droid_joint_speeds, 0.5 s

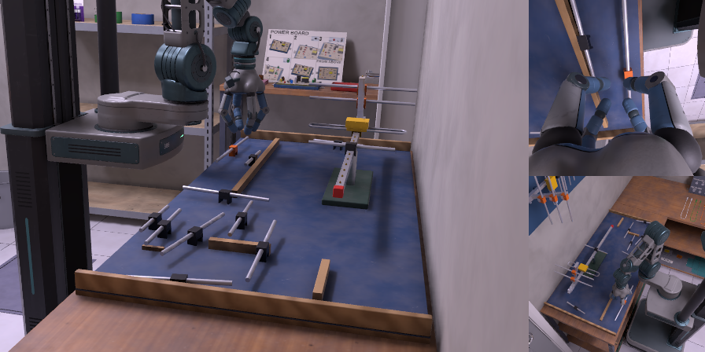R joints 5 -67 -10 147 1 43 -64, 329 171 95, 1 0 -100, -57 82 0, 37, tips 0 -28 158, 28 0 157, 0 28 158, -28 0 157. Torso joints 583. Base. Camera 696 -1387 445, -18 94 -29, 98 20 3

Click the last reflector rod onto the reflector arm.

[0.32, -0.53, 0.23, -0.01, 0.01, -0.21, -0.02, 0.77, 0.000, 0.000, 0.000, 0.000, 0.000, 0.000, 0.000, 0.000, 0.000, 0.000, 0.000, 0.000, 0.000, 0.000, 0.000, 0.000]
